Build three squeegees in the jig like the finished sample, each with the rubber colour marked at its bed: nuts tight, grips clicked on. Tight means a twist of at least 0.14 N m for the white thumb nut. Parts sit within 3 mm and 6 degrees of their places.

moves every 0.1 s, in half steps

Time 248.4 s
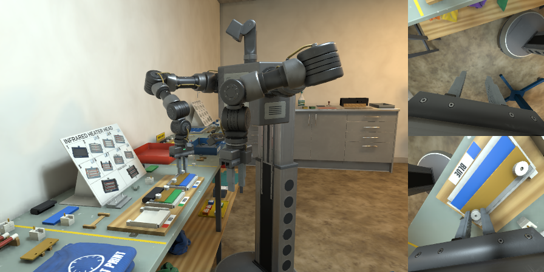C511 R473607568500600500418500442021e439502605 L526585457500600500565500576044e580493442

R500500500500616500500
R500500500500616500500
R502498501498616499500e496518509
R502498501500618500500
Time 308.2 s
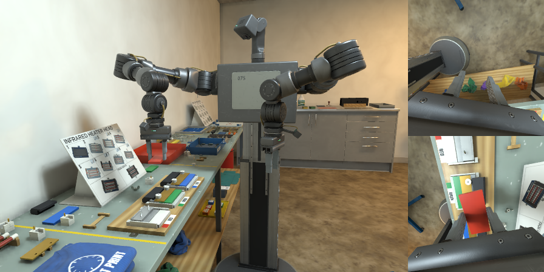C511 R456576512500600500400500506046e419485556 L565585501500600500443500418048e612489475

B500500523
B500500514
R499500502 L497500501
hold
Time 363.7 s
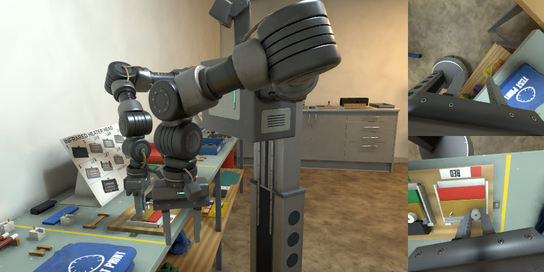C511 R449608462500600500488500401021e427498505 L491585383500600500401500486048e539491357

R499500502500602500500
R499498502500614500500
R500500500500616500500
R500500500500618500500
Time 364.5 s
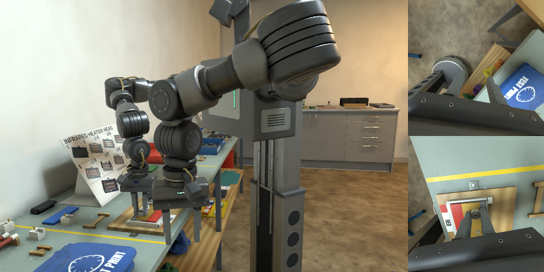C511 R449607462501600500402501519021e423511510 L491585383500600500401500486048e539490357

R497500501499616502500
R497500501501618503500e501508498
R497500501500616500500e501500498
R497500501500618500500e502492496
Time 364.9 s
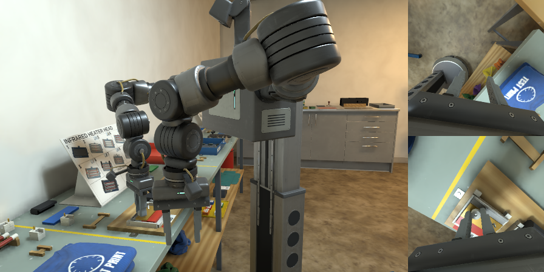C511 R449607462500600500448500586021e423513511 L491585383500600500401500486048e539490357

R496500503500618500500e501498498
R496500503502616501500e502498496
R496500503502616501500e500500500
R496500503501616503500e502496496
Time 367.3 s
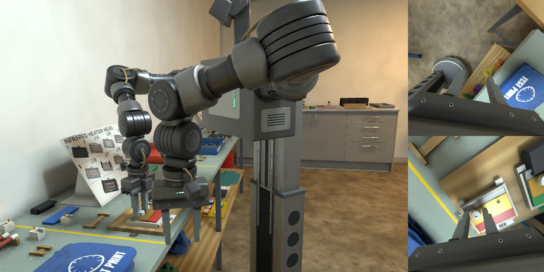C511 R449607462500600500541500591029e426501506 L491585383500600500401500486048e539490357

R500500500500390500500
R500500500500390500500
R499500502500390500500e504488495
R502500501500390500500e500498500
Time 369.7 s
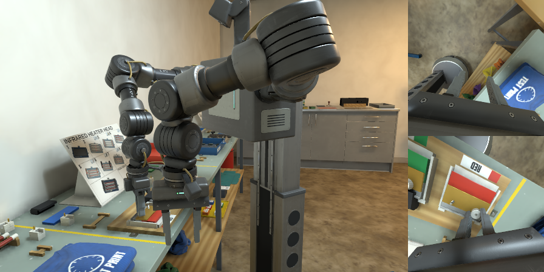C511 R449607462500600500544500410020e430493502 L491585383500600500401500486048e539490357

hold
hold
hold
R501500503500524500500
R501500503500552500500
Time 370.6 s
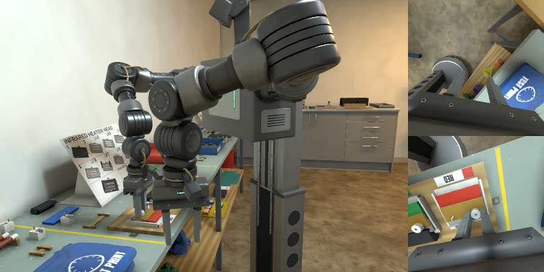C511 R449607462500600500464500407020e427499505 L491585383500600500401500486048e539490357

R500500500500614500500
R500500500500614500500
R500500500500614500500
R500500500500614500500
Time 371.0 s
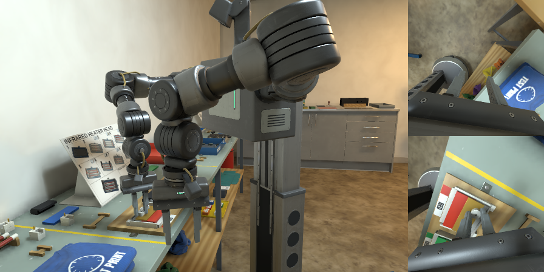C511 R449607462500600500408500462020e425505508 L491585383500600500401500486048e539490357

R498500499499616502500e494524513
R498500499499616502500
R497500501500614500500
R497500501500614500500
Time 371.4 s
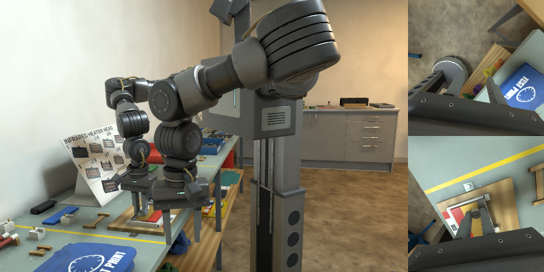C511 R449607462501600500409501542020e424511510 L491585383500600500401500486048e539490357

R497500501499614502500e498512504
R497500501499614502500e500496496
R496500503502614501500
R496500503502614501500e501498498
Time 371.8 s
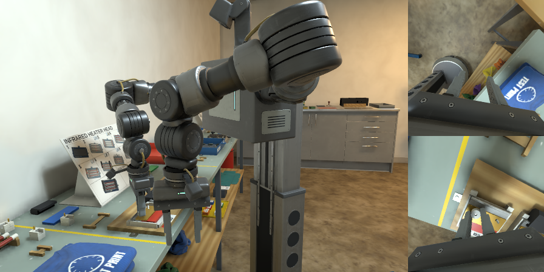C511 R449607462500600500468500595020e423513511 L491585383500600500401500486048e539491357

R496500503500616500500
R496500503499614502500e502494496
R496502503502614501500e502498496
R496502503502614501500e503490495
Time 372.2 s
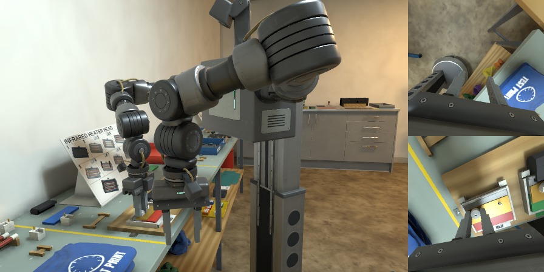C511 R449607462501600500547500588020e423513511 L491585383500600500401500486048e539491357

R496502503502614501500
R496500503500614500500e500500500
R496500503500614500500e500498500
R496502503500608500500
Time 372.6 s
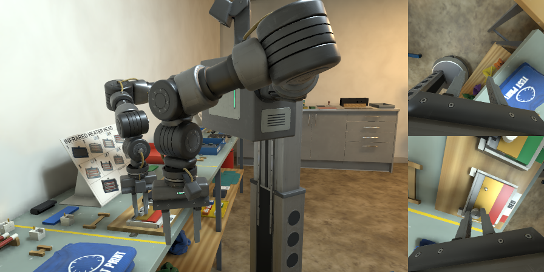C511 R449607462501600500596499527020e423513511 L491585383500600500401500486048e539490357

R498502504501588503500e501496498
R498502504502560501500e502488496
R498500504500530500500
hold
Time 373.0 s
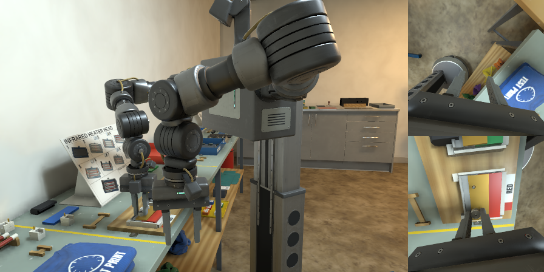C511 R449607462500600500600500491020e423512511 L491585383500600500401500486048e539490357

R497500505500504500500
hold
hold
R499500502500500500500
hold
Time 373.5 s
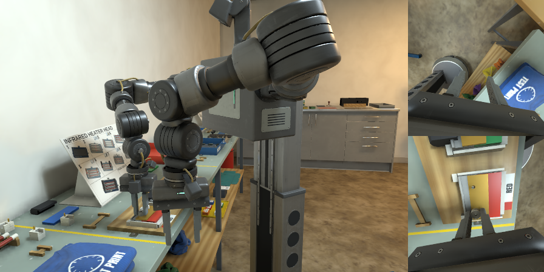C511 R449607462501600500600499490020e423512511 L491585383500600500401500486048e539490357

hold
hold
R500500500
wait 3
R500500500500500500514
hold
hold
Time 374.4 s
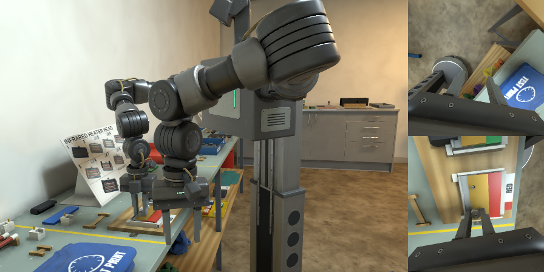C511 R449607462501600500600499490020e423512510 L491585383500600500401500486048e539490357

hold
hold
hold
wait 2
R499492502
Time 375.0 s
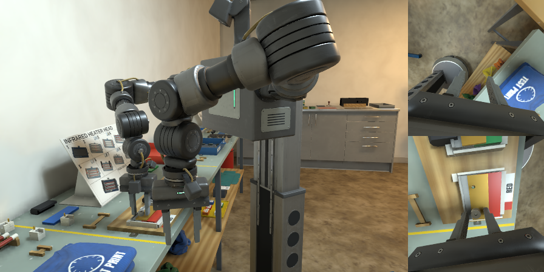C511 R449607462501600500600499490034e423512510 L491585383500600500401500486048e539490357

R499460506502496501500
R495434520502490501504e488438512
R489438561500484500500e466438548
R480460603500480500500e451458585
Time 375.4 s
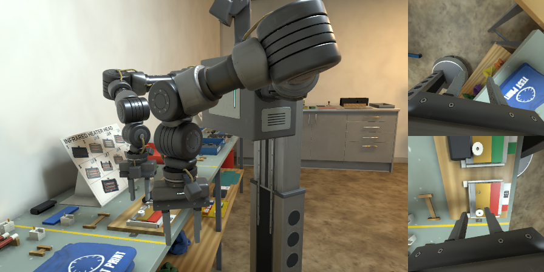C511 R447596470500600500600500498038e420503515 L491585383500600500401500486048e539490357

R474482629500478500500e448478606
R470494638500478500500e451488618
R471500641501478498500e459490624
R475502638503478499500e466494628
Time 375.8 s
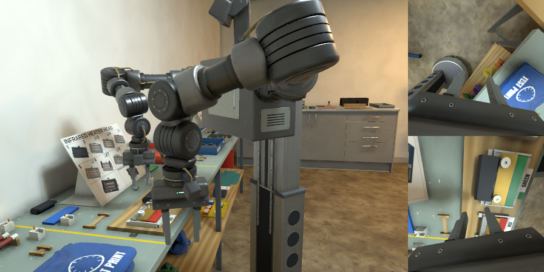C511 R441595498500600500599500514038e410500538 L491585383500600500401500486048e539490357

R475500637503478499500
R474500634502480501500
R473500638500480500500
R472500639500480500500
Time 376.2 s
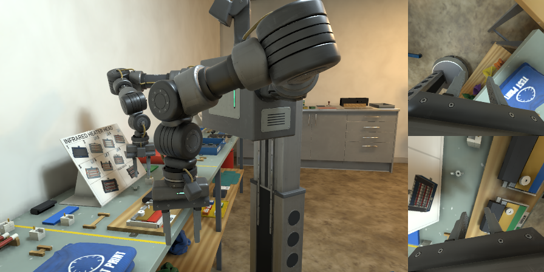C511 R436595526500600500596500529038e407500568 L491585383500600500401500486048e539490357

R472500639500480500500e527496663
R474500636502480501500
R475500637502478501500
R475500637502478501500
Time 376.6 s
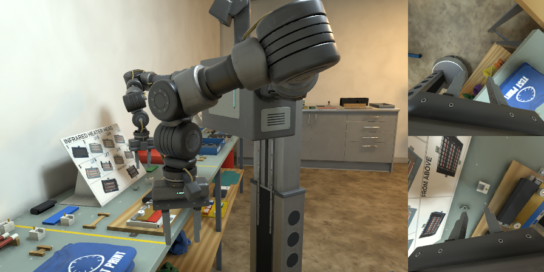C511 R431595554500600500590500543038e416500603 L491585383500600500401500486048e539490357

R484500636500478500500
R499500639500480500500
R525500634502480501500
R552500624502480501500
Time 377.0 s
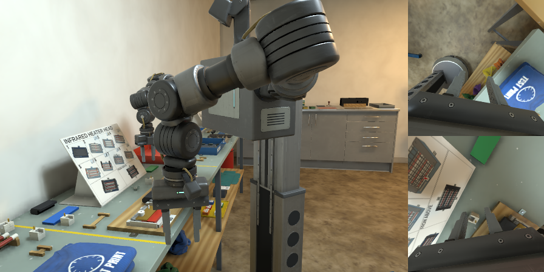C511 R433595582500600500583500556038e439503634 L491585383500600500401500486048e539490357

R578500612502480501500
R590500600500484500500e652516585
R595500598500484500500e661490571
R598500602503484499500e664456555 Le500502500
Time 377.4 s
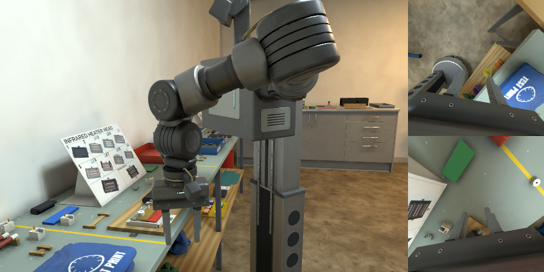C511 R451595603500600499576501565038e471506653 L491585383500600500401500486048e539490357

R596498601502484501500e666446536
R597498599502484501500e680456521
R597500599500484500500e689472503
R593506595500484500500e681488486
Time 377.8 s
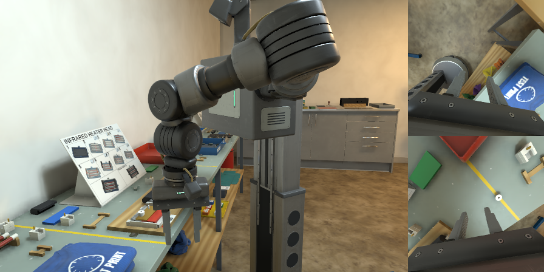C511 R471595624500600500568500573038e508496658 L491585383500600500401500486048e539490357

R581526580500480500500
R562546560500478500500e591510481
R533552533500482500500e528508493
R509544513500488500500
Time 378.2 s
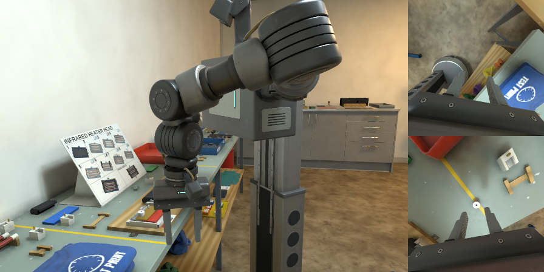C511 R482604634499600500558501582038e528498654 L491585383500600500401500486048e539490357

R499524502
hold
hold
hold
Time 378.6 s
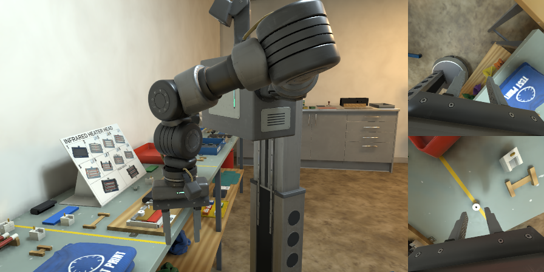C511 R482605634499600500557501582038e528499654 L491585383500600500401500486048e539490357

hold
hold
hold
R498500499
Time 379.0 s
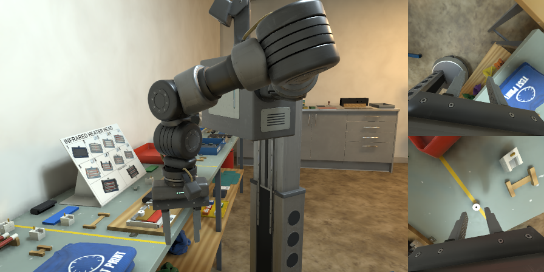C511 R482606634499600500557501582038e528499654 L491585383500600500401500486048e539490357

hold
hold
hold
R501528498501500498500
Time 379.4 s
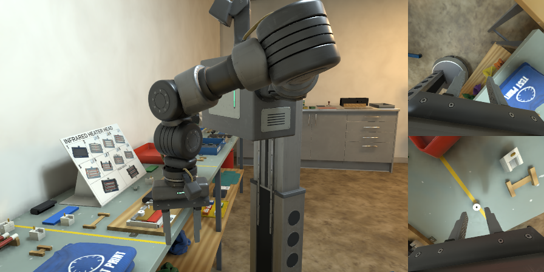C511 R482606634499600500557501582038e527499654 L491585383500600500401500486048e539490357

R503554499
R502558501
R502544501
R501526498
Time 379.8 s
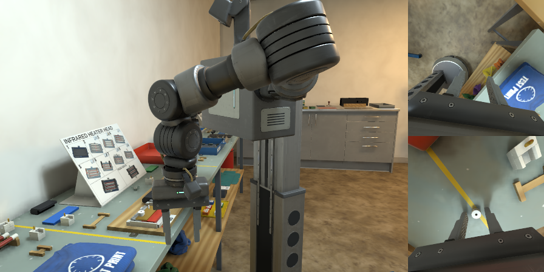C511 R482617634500600500557500582038e525507655 L491585383500600500401500486048e539490357

hold
hold
R500500500
R499500502500500500474
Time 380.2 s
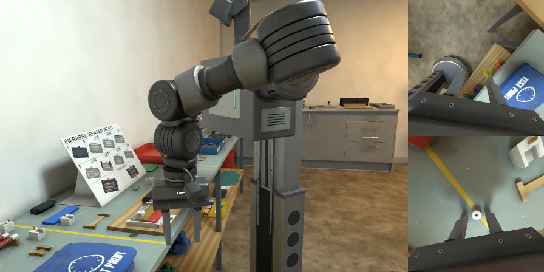C511 R482617634500600500557500582038e525508655 L491585383500600500401500486048e539490357

hold
R502500501
hold
hold
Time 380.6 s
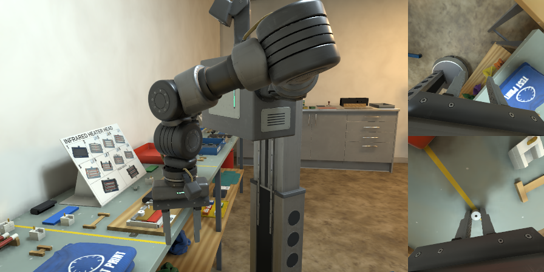C511 R482617634500600500557500582021e525508655 L491585383500600500401500486048e539490357

hold
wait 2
R500464500500496500500e503472499
R496424498500492500500e504442502
R488396488500486500500e491422500
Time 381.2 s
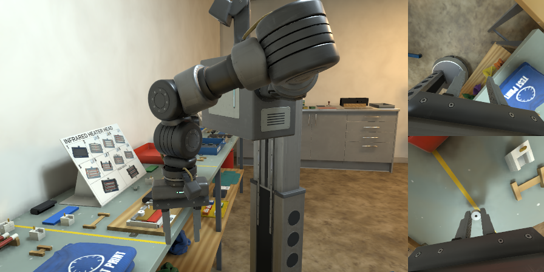C511 R482610634500600500554500584021e526503655 L491585383500600500401500486048e539490357

R473392472500476500500e471420502
R443426442501456498500e418456514
R415470418501440498500
R399496406500434500500
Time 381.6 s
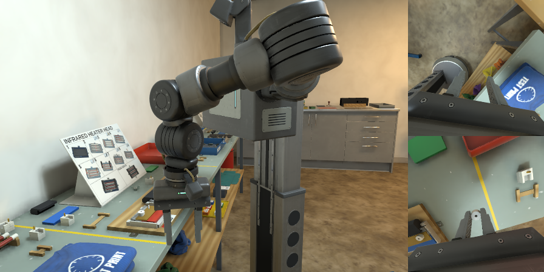C511 R472595624500600501529499596021e510493657 L492585383500600500401500486048e539490357

R396502402498432499500
R400500402498432499500
R401498400500432500500
R401498400502432501500
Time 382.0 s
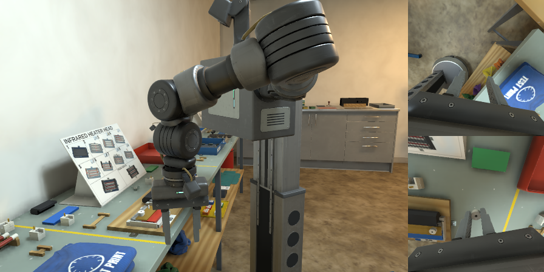C511 R451595604500600500481500598021e473500653 L491585383500600500401500486048e539490357

R403500401500432500500
R411502398500430500500
R423500391499430502500
R457500380499428502500e378518398
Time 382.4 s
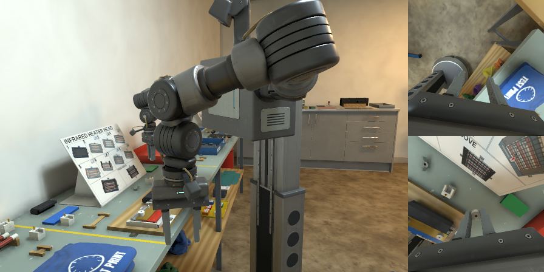C511 R432595582500600500436500577021e443508638 L491585383500600500401500486048e539490357

R491498370499426502500e380502379
R514496363499426502500e381482358
R528498365500428500500e391466338
R532500367500428500500e405454318
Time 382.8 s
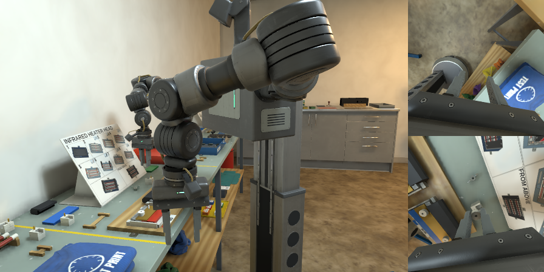C511 R433595555499600500406499534021e419505609 L491585383500600500401500486048e539491357

R532500367501428498500e427468313
R533498365501428498500e450486320
R535498364498430499500e472502330
R535500366498430499500e489502336
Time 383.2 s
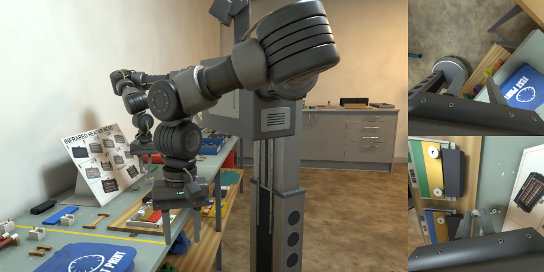C511 R439595527499600501401499484021e407501571 L491585383500600500401500486048e539490357

R535500364498428499500e504482336
R532500367498430499500e520476346
R532500367500430500500
R534498368500430500500
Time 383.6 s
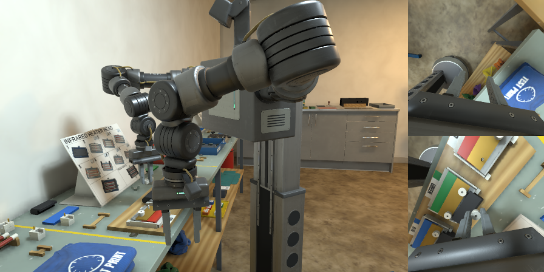C511 R446595500499600500422500437021e410498539 L491585383500600500401500486048e539491357

R532500371498430499500
R527516396498438499500
R518532424498450499500
R508542460497466501500
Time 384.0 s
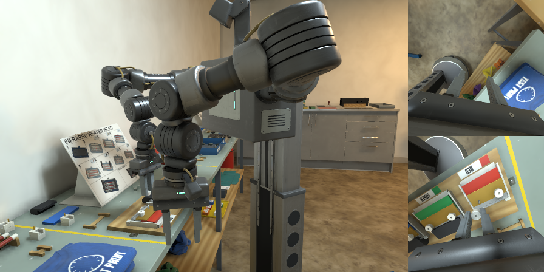C511 R452598477500600500457500410021e418501519 L491585383500600500401500486048e539491357

R502540487497480501500
R499526502
hold
hold
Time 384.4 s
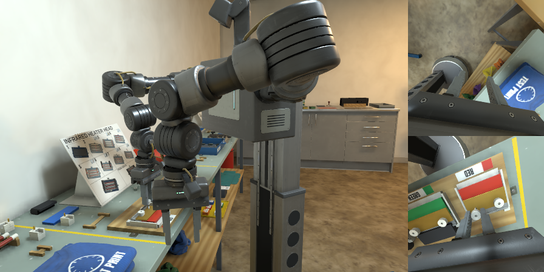C511 R452604476500600499465499406021e419505517 L491585383500600500401500486048e539491357

hold
hold
hold
hold
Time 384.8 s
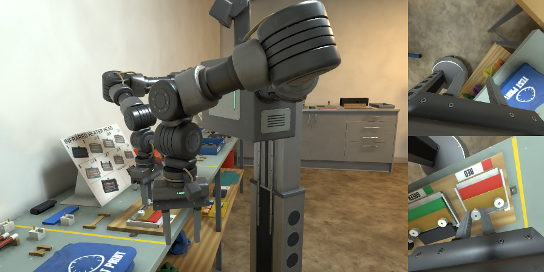C511 R452604476500600499465499406021e419505517 L491585383500600500401500486048e539491357

R502500501503500499500
R504502500
hold
hold
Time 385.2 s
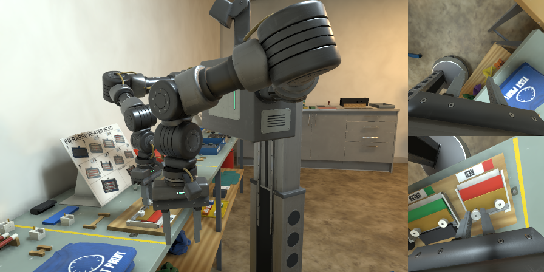C511 R452604475500600500465500406021e419505517 L491585383500600500401500486048e539491357

R500504500
R499508502
R499510502
R500510500
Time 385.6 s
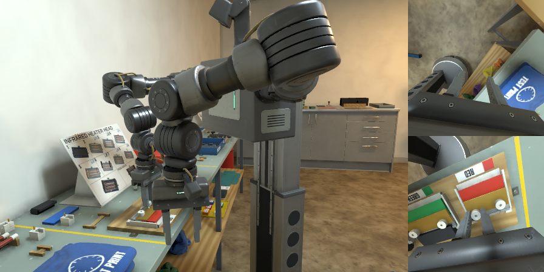C511 R452605476500600500465500406021e419506517 L491585383500600500401500486048e539491357

R500510500
R500510500
hold
hold
